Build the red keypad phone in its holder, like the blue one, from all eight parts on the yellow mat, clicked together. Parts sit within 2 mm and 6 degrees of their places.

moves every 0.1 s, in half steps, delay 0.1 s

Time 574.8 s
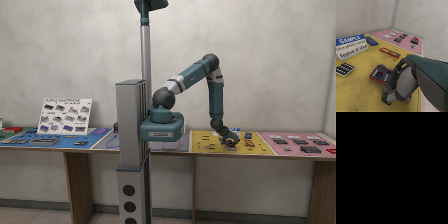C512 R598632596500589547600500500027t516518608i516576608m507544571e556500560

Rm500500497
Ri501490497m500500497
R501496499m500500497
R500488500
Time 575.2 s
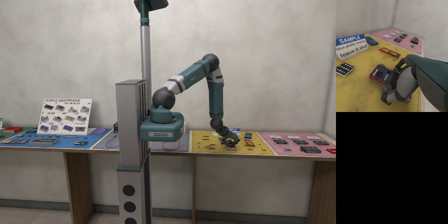C512 R598632596500589547600500500027t516518607i516576608m507544567e556500560

R501480499m500500497
R503472500501500499500
R513468499504504499500
R524470497507508499500m500501498
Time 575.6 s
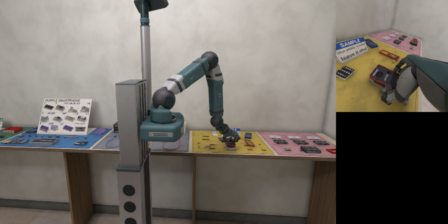C512 R599627596501588547600500500027t516518607i516576608m507544564e555497559

R534476496507510499500
R536486495510512499500
R533494495510512499500
R527500494507510499500
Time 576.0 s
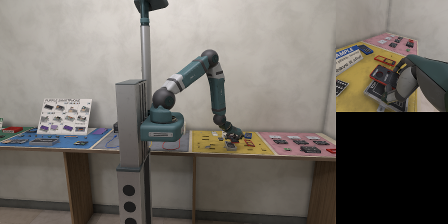C512 R606623595505585552600499492027t516518607i516576608m507545562e555495556

R517500495
R507500496501502499500
R501500499
hold
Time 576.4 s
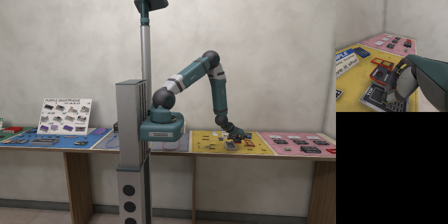C512 R609623595507584554599499488027t516518607i516576608m507545562e556496556

hold
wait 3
R487506501500500503500
R473512503501500504500
R467514503501500504500
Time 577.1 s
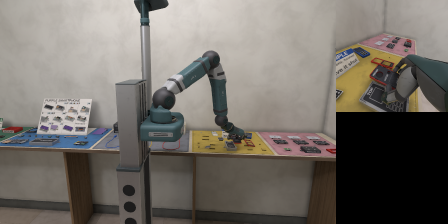C512 R608624595507584554599500488027t516518607i516576608m507545562e556496556

R467514503501500504500
R472514501501500504500
R477516502
R487516501500500503500
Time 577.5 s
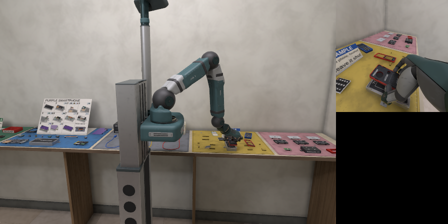C512 R602627595504583555599503489027t516518607i516576608m507545562e556497558

R493518501
R499516501
R499516501
R500512500
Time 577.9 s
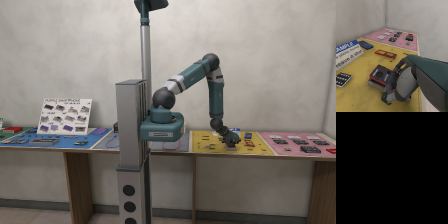C512 R600630595503583555599504489027t516518607i516576608m507545562e557500559

R500508500
R500504500
hold
R500502500500500500500
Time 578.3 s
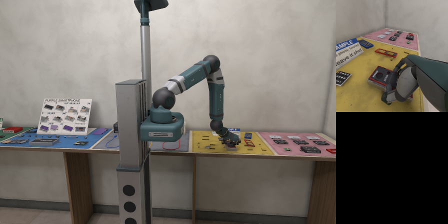C512 R600632596503583555599504489027t516518607i516576608m507545562e558502560

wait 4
R500500500
R500498500
R500496500499498501500
R500496500497498503500
hold
R500500500499498501500
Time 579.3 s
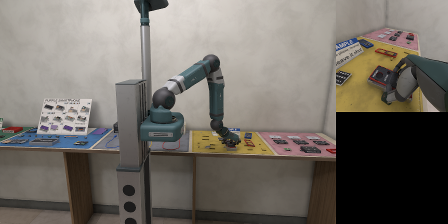C512 R600631595502584554599504489027t516518607i516576608m507545562e557501559

R500502500499498501500
R500504500
hold
R500504500500500500500
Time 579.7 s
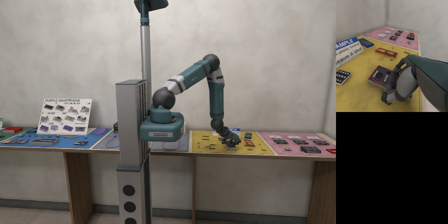C512 R600631595501585553599505490027t516518607i516576608m507545562e557501559

hold
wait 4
Rt500505499i501495499
Rt501500500i500499500
Rt500498500i500502500
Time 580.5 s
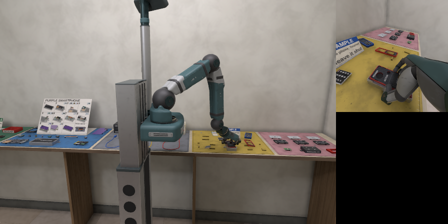C512 R600632595501585553599506490027t517518607i516576608m507545562e557501559

Rt499495503i499504503
hold
hold
Ri499504503
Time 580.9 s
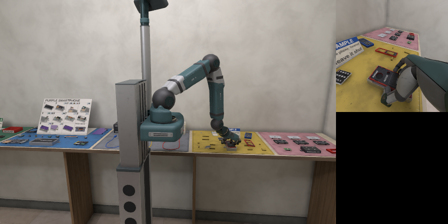C512 R600631595501585553599505490032t516514609i516577609m507545562e557501559

Ri499505502
R499500501
R499492501i498506503
R505484503i498506502
R515478505i499502501m500500502
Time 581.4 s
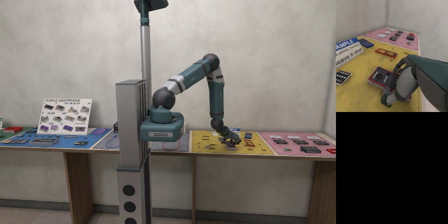C512 R600630595501585553599505490035t516513610i515582611m507545562e557500559

R525474507i500498499m500499506
R535476509497500500500m500499508
R536480508m500499508
R531484504i500499499m500500506
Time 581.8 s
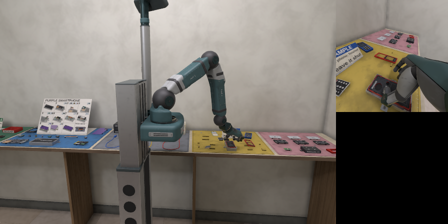C512 R605626597501585552599505490034t516513610i515581611m507544569e555497557

R520490504
R508496500
Rm500500501
Rt499500499
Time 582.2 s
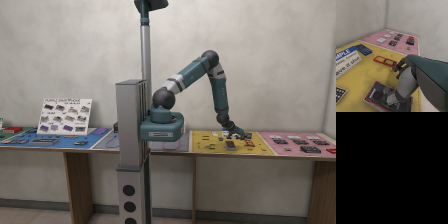C512 R609624598501586552599505490034t516513610i515580610m507544573e555496557

hold
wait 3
R505484514499496499500t502513497i502488497
R508466530495488497500
R513452553489480497500t502511498
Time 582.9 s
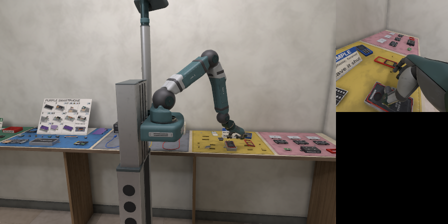C512 R610622599501586551600504492025t516519608i516575609m507544574e555495557

R516450569486474496500t501506499i501495499
R517460584485470495500t500500499i501495498m500500499
R515474589483468493500t500497500i500498501m500500501
R512488591483468493500t501500500i500499501
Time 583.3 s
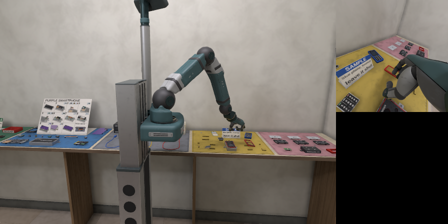C512 R612613613495591541600501510014t517526606i518566606m507544574e550491559

R509494594483468493500t500502500i500499501m500500501
R505496595483468493500t501511496i502489495m500500498
R502498595485468492500t500502500i499500500m499500500
R498500596485468492500i499503501
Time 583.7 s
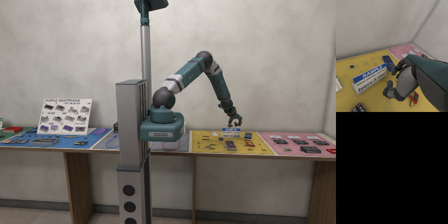C512 R614612632491596528595499533007t518530605i518561606m507544573e549496566

R496500598485468492500m500500501
R493504597486468491500
R491510597488468492500
R488526589488470492500
